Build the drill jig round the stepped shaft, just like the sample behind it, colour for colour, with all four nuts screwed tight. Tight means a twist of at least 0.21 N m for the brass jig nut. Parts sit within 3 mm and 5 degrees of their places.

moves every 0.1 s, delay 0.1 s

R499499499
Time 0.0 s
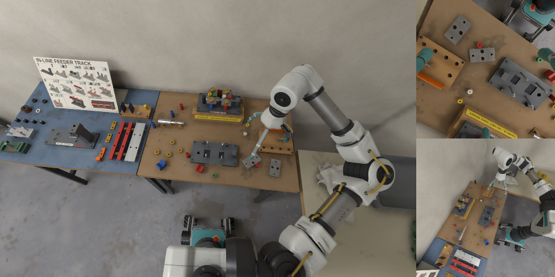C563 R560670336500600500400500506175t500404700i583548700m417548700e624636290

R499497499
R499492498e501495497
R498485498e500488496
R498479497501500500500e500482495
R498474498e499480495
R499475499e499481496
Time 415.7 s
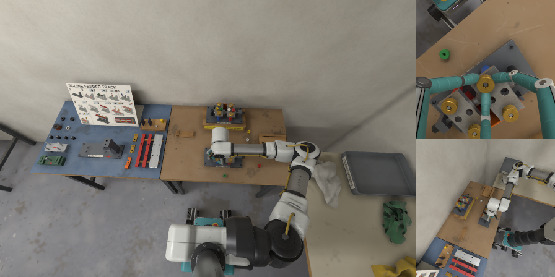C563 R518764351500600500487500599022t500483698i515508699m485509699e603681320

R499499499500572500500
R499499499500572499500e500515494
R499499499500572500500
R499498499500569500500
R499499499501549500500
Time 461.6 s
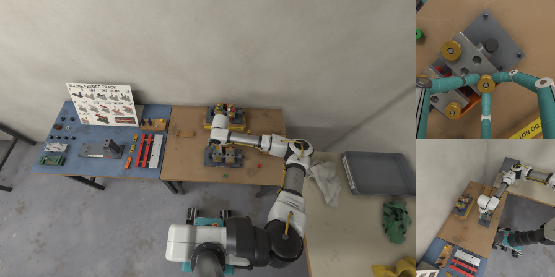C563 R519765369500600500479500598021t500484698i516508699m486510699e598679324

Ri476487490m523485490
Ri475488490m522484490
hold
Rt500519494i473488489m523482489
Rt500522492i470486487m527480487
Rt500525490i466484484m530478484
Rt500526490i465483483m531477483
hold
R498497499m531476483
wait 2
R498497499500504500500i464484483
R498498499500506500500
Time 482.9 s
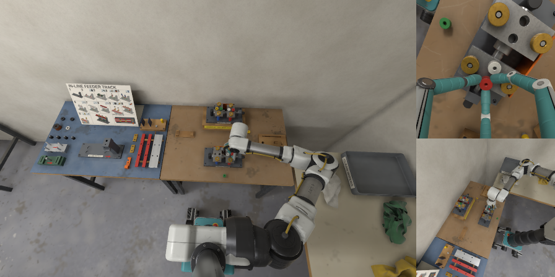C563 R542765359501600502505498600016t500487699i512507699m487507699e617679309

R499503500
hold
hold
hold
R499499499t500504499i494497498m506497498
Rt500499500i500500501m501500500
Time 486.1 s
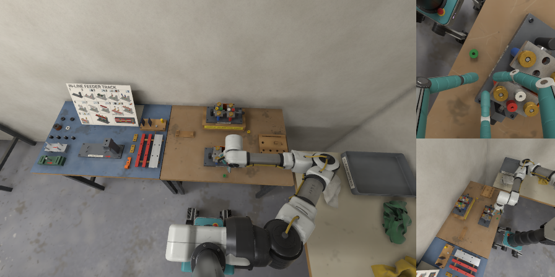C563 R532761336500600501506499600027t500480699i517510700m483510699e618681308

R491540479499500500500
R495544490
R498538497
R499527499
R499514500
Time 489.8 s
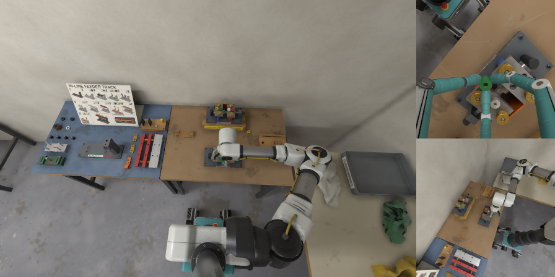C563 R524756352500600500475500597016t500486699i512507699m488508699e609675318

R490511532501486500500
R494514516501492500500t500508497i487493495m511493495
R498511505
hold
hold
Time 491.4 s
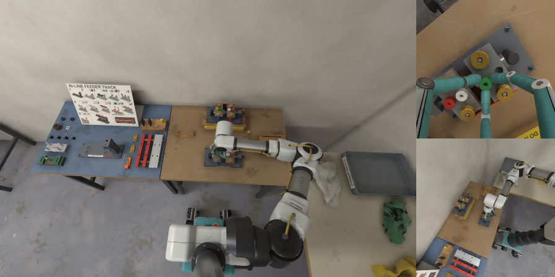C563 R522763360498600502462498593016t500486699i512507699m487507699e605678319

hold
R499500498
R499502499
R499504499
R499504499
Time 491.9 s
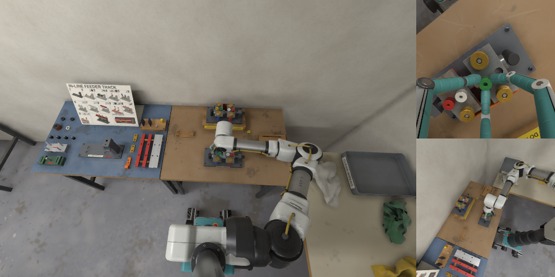C563 R522764360498600502462498593016t500486699i512507699m487507699e605679319

R499503499
hold
hold
hold
R499499499t500506498i491495497m508495498
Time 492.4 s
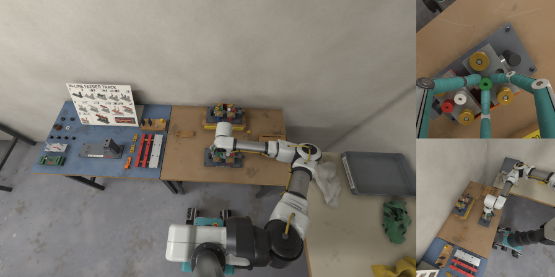C563 R522765360498600502462498593016t500486699i512507699m487507699e605680319

Rt500502499i497498499m503498499
Rt500499500i501500500m499500500
Rt500499500i501501500m499501500
Rt500498500i502501500m499501500
Rt500498500i502501500m498501500
Rt500498500
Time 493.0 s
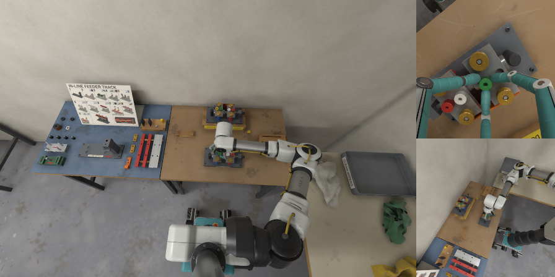C563 R522765360498600502462498593022t500483699i515508700m485509699e605680319

Rt500498500i503502500
hold
hold
Rm499501500
Rt500499501
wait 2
R499492499
R500485499
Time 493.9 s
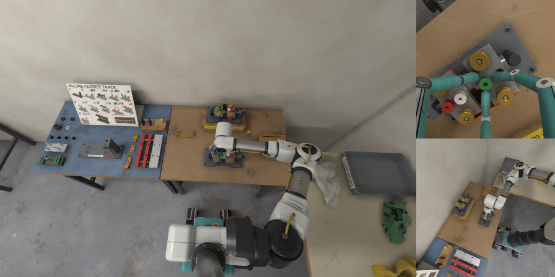C563 R522765360498600502462498593027t500480700i517510700m483510699e605679319

R504478501
R511478503
R529484509499498499500
R547491516499497499500e528485484
R562496525499495499500
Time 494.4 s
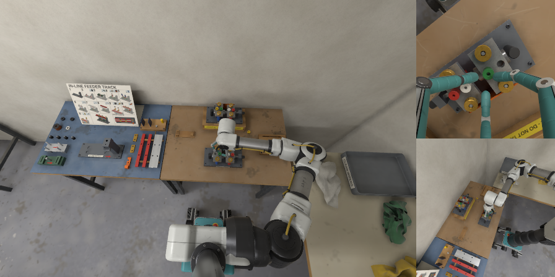C563 R528758362498600501461498592027t500480700i517510700m483510699e611674317

R569499534500495499500
R569501543500494499500
R565506550500494499500
R559518557500494499500
R553531563500495499500e482507513
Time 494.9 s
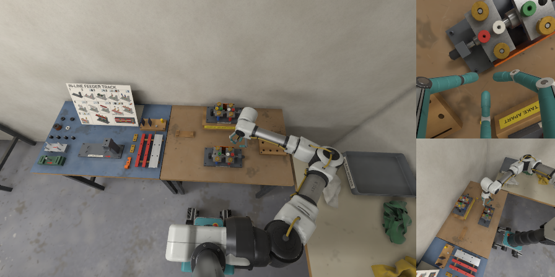C563 R557758379499600500454499589027t500480700i517510700m483510699e617671312

R545542566500495499500e467514523
R537546565501495499500e455519529
R526540553501496499500e454520526
R516529537
R507515520
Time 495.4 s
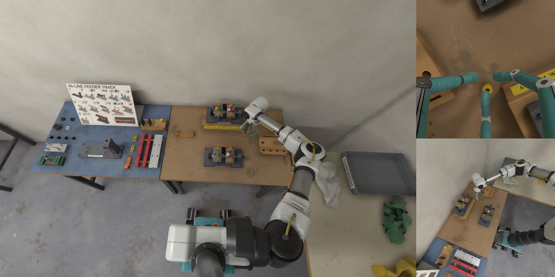C563 R574776405499600499448501585027t500480700i517510700m483510699e601678322

R502505508502499498500
hold
hold
hold
R498504499500500500500t500499500m499500501
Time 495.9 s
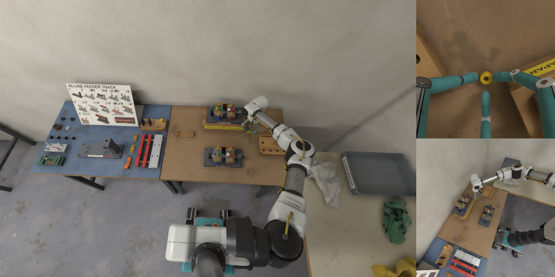C563 R576779409500600500447500585027t500480700i517510700m483510699e599679323

R498509499
R498513499m499500500
R499513498
R498508498
hold
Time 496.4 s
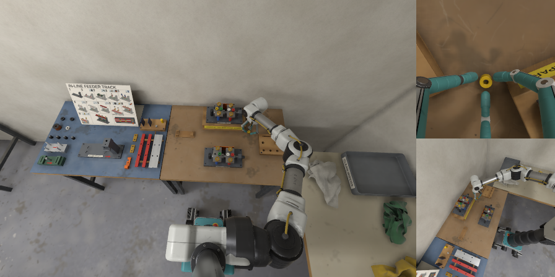C563 R576783409500600500447500585028t500479700i517510700m482510700e596681323

hold
R499499499
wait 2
Rt500504500i497498500m503499500
Rt500506500i495497500m504498500
Rt500506500m504498500
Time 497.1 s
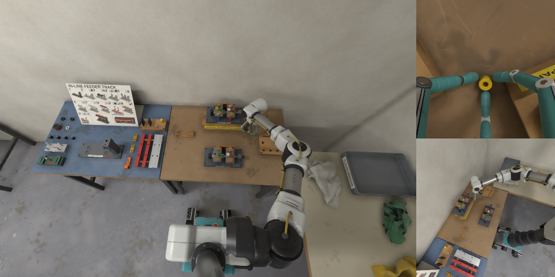C563 R576784409500600500447500585022t500483700i515508700m484509699e596682323

Rt500505500i496498500m504497500
Rt500502500m504497500
Rt500506498i493496498m506497498
Rt500511496i487492495m512493495
Rt500513495i484490493m515492494
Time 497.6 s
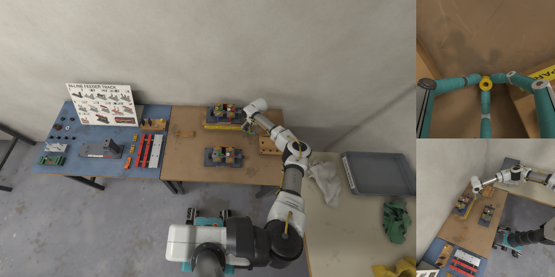C563 R576784409500600500447500585016t500487700i512507700m487508700e596681323

Rt500511496i485491493m514492494
Rt500511496i485490493m514491494
R499497499t500512496i483489493m516490493
R499491499t500513495m517491493
R499482499
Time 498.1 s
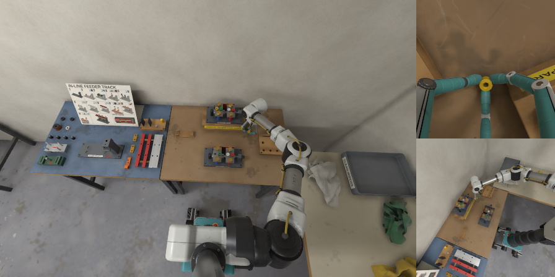C563 R576783409500600500447500585015t500487699i512507699m487508699e596681323

R499466499
R498452498i482489492m517490493e514476500
R494441494500499500500
R488439489500498500500
R474448478500495500500
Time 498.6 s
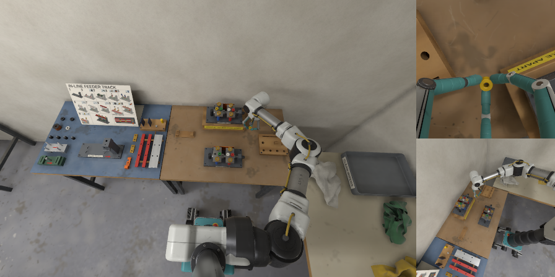C563 R574765408500600501446500584015t500487699i512507699m487508699e604672322

R460461468499492500500
R447477458499490500500
R440488452499488500500e507496496
R436496448499487500500e503499498
R436498447499487500500
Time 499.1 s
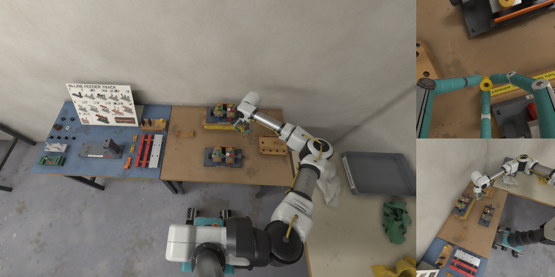C563 R553754391501600501434500575015t500487699i512507699m487508699e609668319

R435499447499487501500
R435499448499487501500
R436499449499487501500
R438500451499488500500e480506511
R447504457500490500500e480508510
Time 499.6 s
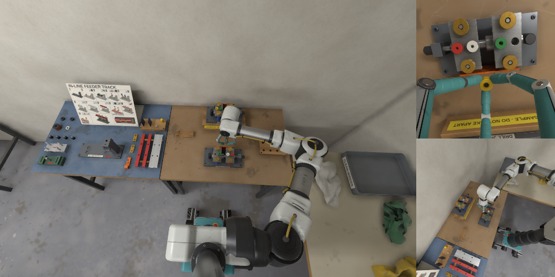C563 R526754369500600500421500561015t500487699i512507699m487508699e603671322

R459509466500492500500e482509508
R475514478e489510504
R487515489
R495511496
hold
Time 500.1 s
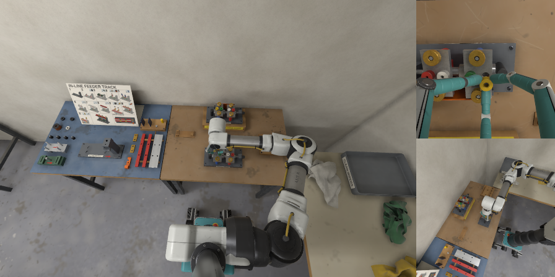C563 R515760360500600500417500556015t500487699i512507699m487508699e598674325

hold
R499499499500499500500t500512496
hold
hold
R500500498501500502500
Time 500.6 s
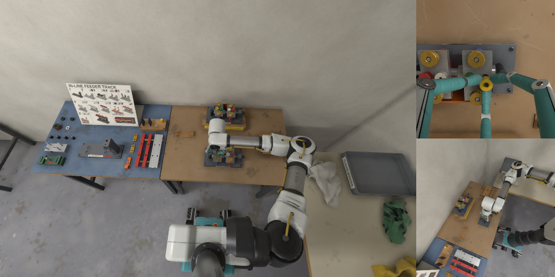C563 R515760360500600500416500555015t500487699i512507699m487508699e598674325

R501502498502500504500
R502503497502500504500
R502504498
R500504499
R499504500m518491492
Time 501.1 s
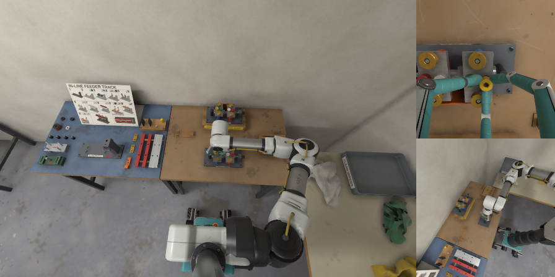C563 R515762360496600502417496555015t500487699i512507699m487508699e601676323

hold
R498501500
R498500499
hold
R499500498
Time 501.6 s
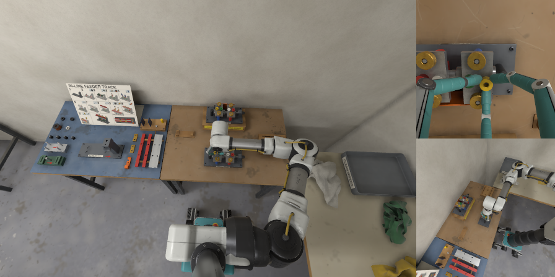C563 R515763360496600502417496555015t500487699i512507699m488508699e601676323

R499501498
R499502498
R499503499
R499503499
hold
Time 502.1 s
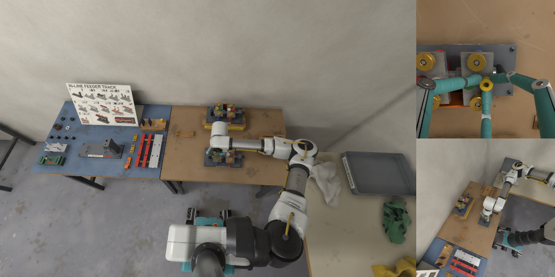C563 R515764360496600502417496555015t500487699i512507699m488508699e601677323

hold
hold
Rt500508498i486492494m513492495
Rt500503499i495497498m504497498
Rt500499500i501500500m500501500
Ri501501500m499501500
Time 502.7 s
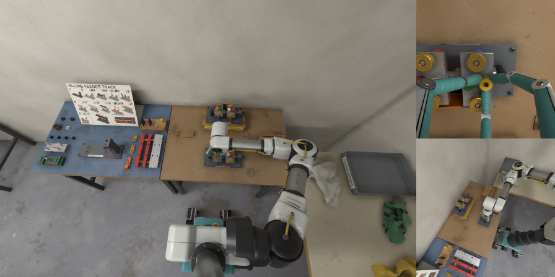C563 R515764360496600502417496555017t500486699i513507700m487508699e601677322

Rt500498500i502501500m499501500
Rt500498500i502501500m498501500
Rt500496500i502501500m498501500
hold
Rt500497500
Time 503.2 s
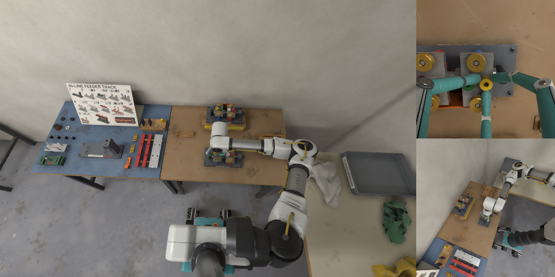C563 R515764360496600502417496555023t500483699i516509700m484510699e601677323

Rm499501500
hold
Rm498501500
hold
hold
R499492500
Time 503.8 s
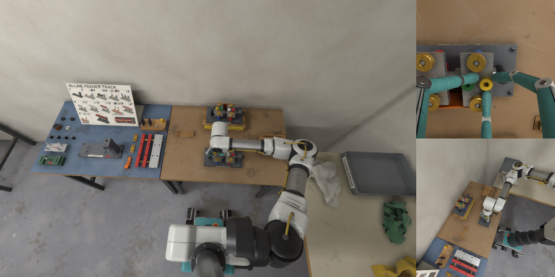C563 R515764360496600502417496555025t500481699i516509700m484511699e601677323

R499484500t500501500
R499478500
R499478498i501501500m500499500
R499485498t500499500
R499492499
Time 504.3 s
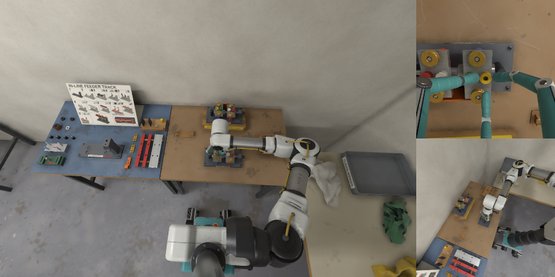C563 R515757360496600502417496555026t500482699i517510700m483511699e602674323

Rm500499501
hold
hold
R503495494t500496501i503501500m498501500
R508490490t500491501i508504500m493504500
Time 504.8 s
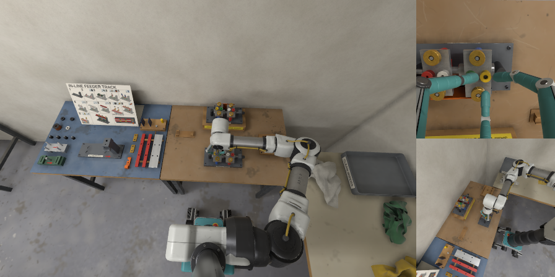C563 R516757360496600502417496555028t500480699i518510700m482510700e602674323

R514480484t500486500i512507500m488507500
R517472481t500484500i514508500m486509500
R519466479t500486500i512507500m487507500e526478487
R520463479t500492500e526477486
R520461479
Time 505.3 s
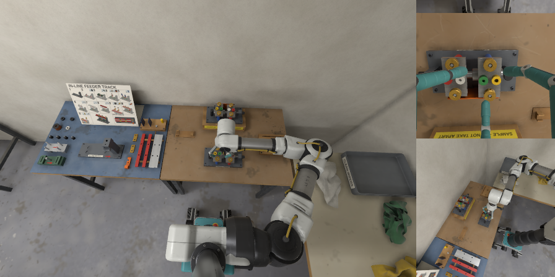C563 R523746353496600502417495555070t500458700i535520700m464520700e611667318

R520461479m499501500
R520462478
R519466479
R517473481
R514481484
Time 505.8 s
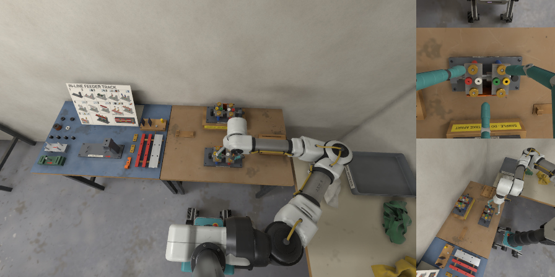C563 R532730344496600502417495555072t500458700i536521700m463521700e621659311

R508489490
hold
hold
hold
hold
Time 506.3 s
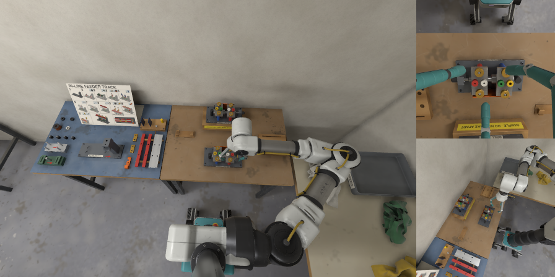C563 R534728342496600502417496555072t500458700i536521700m463521700e622658309

hold
hold
hold
hold
hold
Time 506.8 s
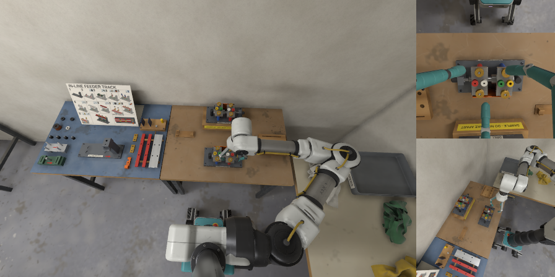C563 R534728342496600502417496555072t500458700i536521700m463521700e622658310

hold
hold
hold
hold
hold
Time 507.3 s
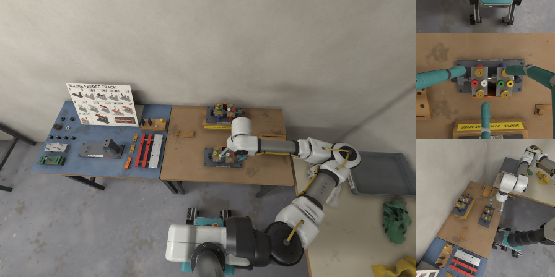C563 R534728342496600502417496555072t500458700i536521700m463521700e622658310

done
